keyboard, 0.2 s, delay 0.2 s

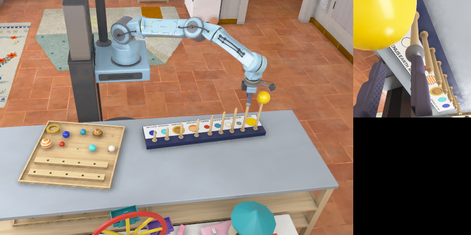R 385 984 1296, 5 100 -1, -4 -1 -100, 32. Camera 1199, 3 65 76, 100 -5 0

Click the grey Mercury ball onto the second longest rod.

> f16
